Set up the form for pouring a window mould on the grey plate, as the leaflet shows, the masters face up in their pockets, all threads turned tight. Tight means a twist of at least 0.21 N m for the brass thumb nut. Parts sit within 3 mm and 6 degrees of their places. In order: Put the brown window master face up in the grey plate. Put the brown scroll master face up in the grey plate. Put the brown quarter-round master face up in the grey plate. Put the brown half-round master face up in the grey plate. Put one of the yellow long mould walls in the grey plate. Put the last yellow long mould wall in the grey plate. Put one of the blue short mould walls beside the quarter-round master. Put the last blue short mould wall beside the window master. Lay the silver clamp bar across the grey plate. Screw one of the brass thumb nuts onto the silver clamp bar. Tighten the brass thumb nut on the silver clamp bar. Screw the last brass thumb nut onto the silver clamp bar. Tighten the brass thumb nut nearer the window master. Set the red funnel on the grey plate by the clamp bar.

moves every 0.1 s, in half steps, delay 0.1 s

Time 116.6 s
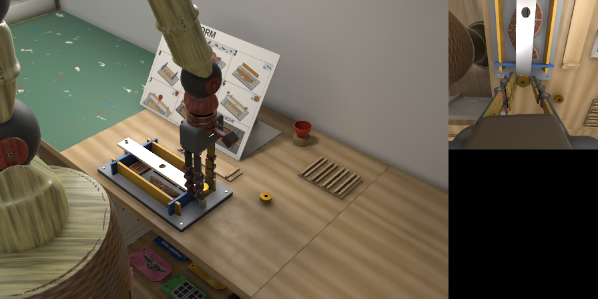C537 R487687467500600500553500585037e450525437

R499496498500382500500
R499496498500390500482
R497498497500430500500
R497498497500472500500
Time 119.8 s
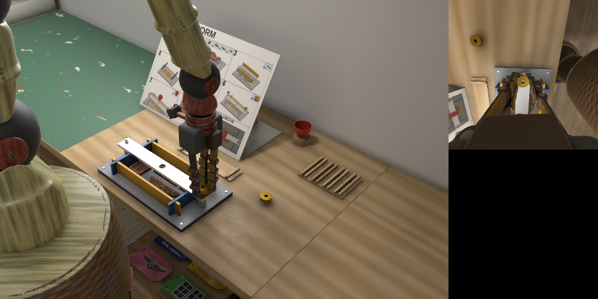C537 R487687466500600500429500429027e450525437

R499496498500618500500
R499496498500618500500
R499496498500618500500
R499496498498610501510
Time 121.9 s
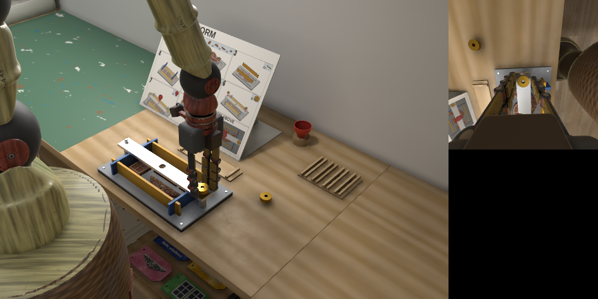C537 R487687466500600500440500420037e450525437

R498498496500382500500
R499498498500382500500
R499496498500384500500
R499496498500384500500
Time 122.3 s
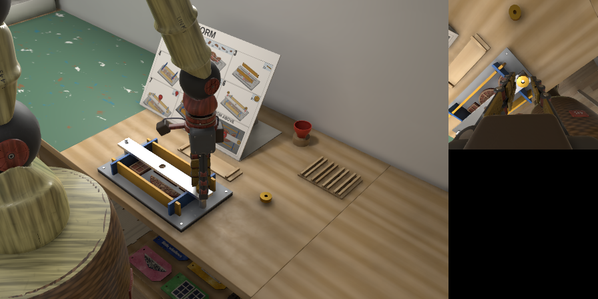C537 R487688466500600500525500403037e450525437

R499496498500382500500
R499498498501382502500
R499498498501382502500
R499496498502382499500
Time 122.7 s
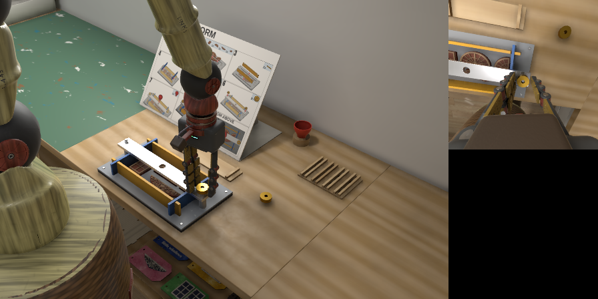C537 R487688466500600500591500458037e450525437

R497496499502382499500
R497496499500384500500
R500498500500384500500
R500498500502382499500
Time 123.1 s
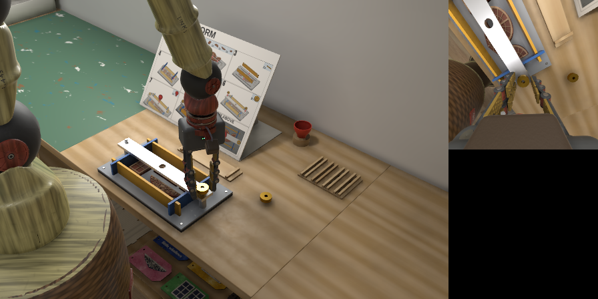C537 R487687466500600500590500544037e450525437

R497498497502382499500
R497496497500382500500
R497496499500382500500
R497496499500384500500
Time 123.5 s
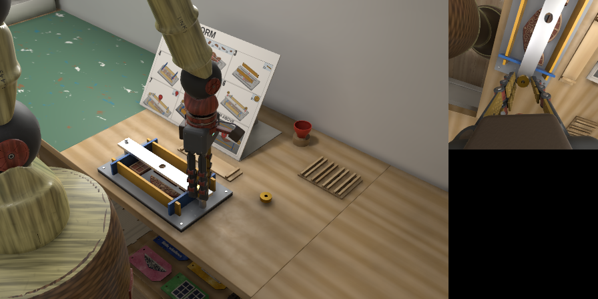C537 R487687467500600500522500597037e450525437

R497496497500392500482
R498496496502430499500
R499498498502472499500
R499498498500494500500
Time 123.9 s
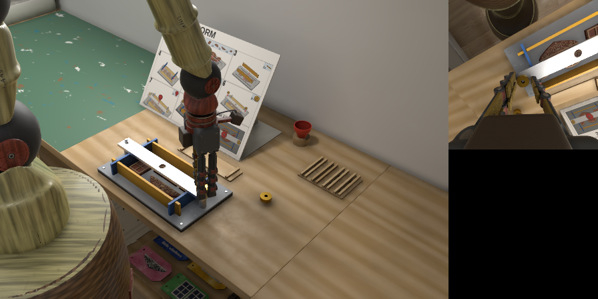C537 R487687467500600500460500591037e450525437

hold
R497496499
hold
hold
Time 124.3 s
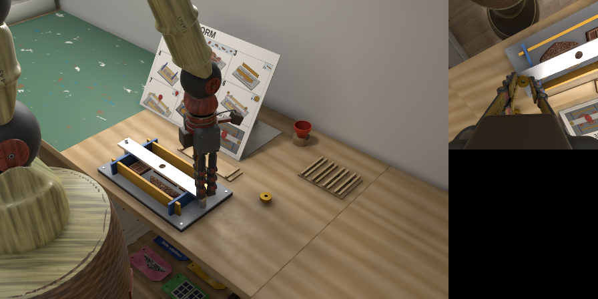C537 R487688466500600500459500591028e450525437

hold
R499496498500548500500
R499496498500598500500
R499496498500616500500
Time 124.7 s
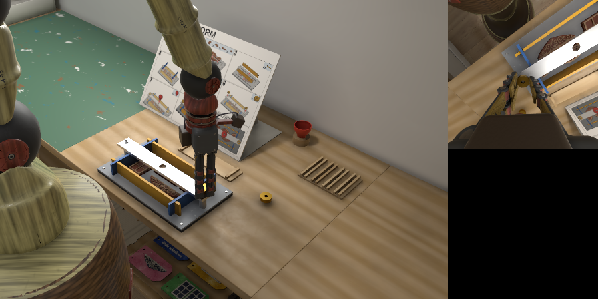C537 R487688467500600500482500598027e450525437

R499496498500618500500
R499496498500618500500
R499496498500616500500
R499496498500616500500
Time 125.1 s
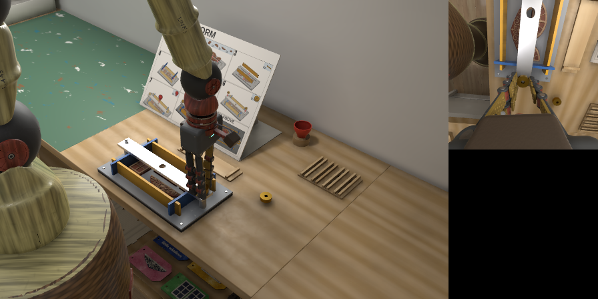C537 R487688466500600500565500576027e450525437

R499496498500618500500
R499496498500618500500
R498496496500618500500
R498496496498618501500
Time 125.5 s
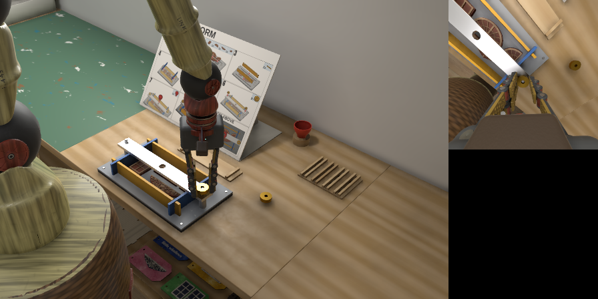C537 R487688466500600501600500498027e450525437

R498496496498618501500
R497496497500618500500
R497496497499618498500
R497496497499616498500
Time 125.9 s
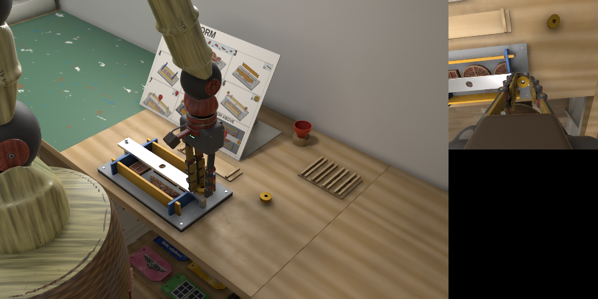C537 R487688466500600500561500421027e450525437

R497496497500618500490
R497496499500618500500
R497496499500618500500
R497496499500618500500
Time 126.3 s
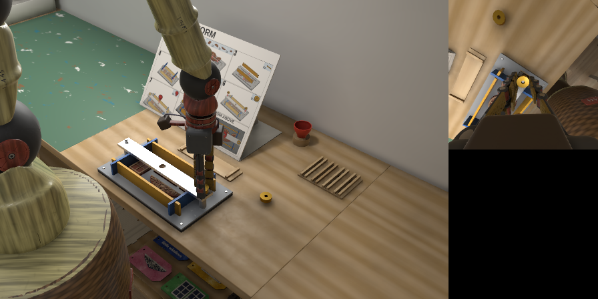C537 R487688466500600500477500403027e450525437

R497496499500618500500
R497496499500618500500
R497496499500618500500
R497496499500618500500
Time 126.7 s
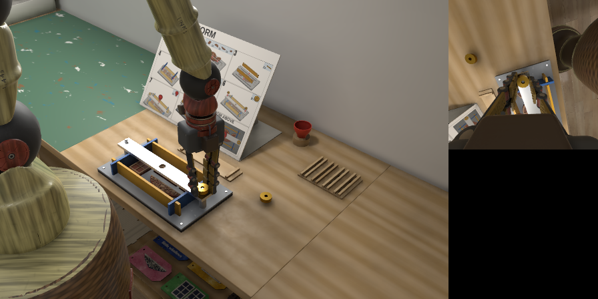C537 R487688466500600500410500456027e450525437

R498496501500618500500
R498496501498616501500
R500496500500608500510
R500496500500570500500
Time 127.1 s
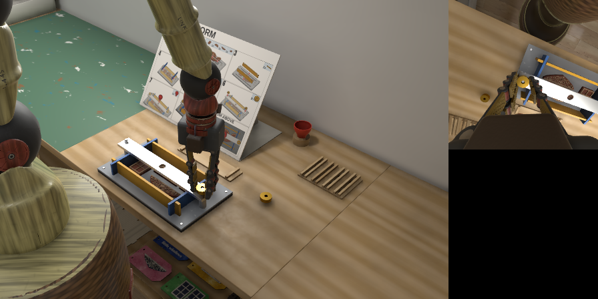C537 R487688466500600500409500541027e450525438

R499496498500530500500
hold
hold
R497496499
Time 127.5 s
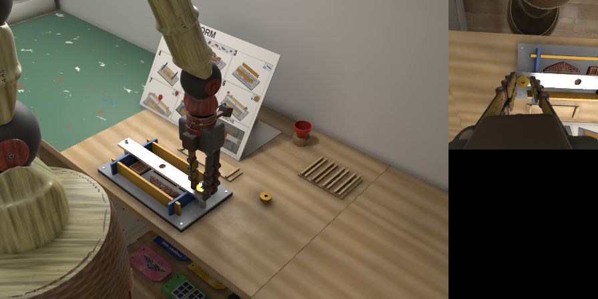C537 R487688467500600500421500561036e450525438

hold
hold
hold
R498496496500456500500
R498496496500410500500
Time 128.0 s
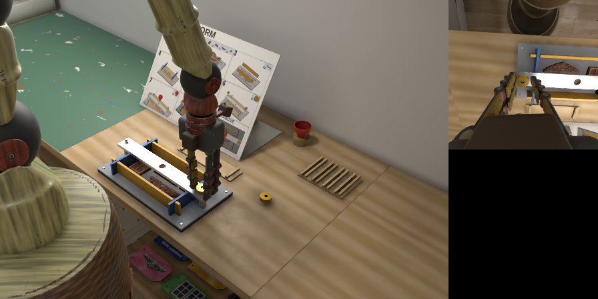C537 R487688467500600500420500561037e450525438

R499496498502394499500
R499498498502394499500
R498498496500394500500
R498496496500394500500
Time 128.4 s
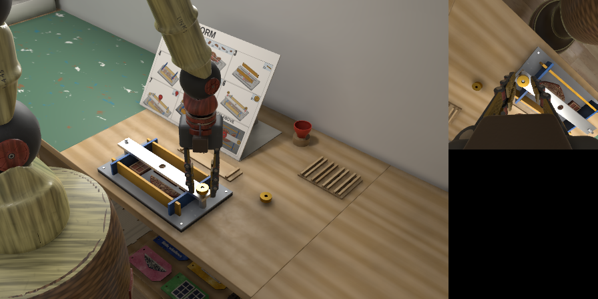C537 R487688467500600500400500492037e450525437

R499496498500394500500
R499496498500394500500
R497498497501394502500
R498498496501394502500
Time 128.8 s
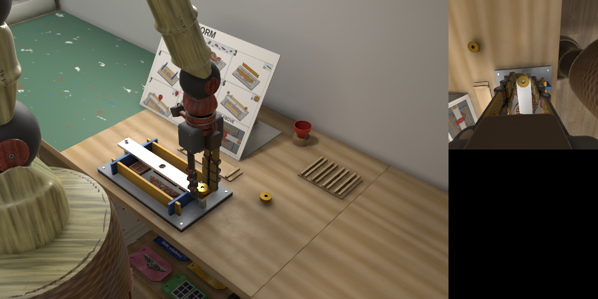C537 R487688466500600500437500423037e450525437

R499496498500394500500
R499496498500394500500
R499496498502394499500
R499498498502394499500
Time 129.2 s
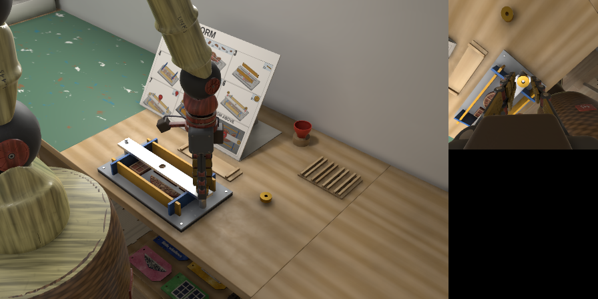C537 R487688466500600500512500401037e450525437

R499498498500394500500
R499496498500394500500
R499496498500394500500
R499496498500400500482
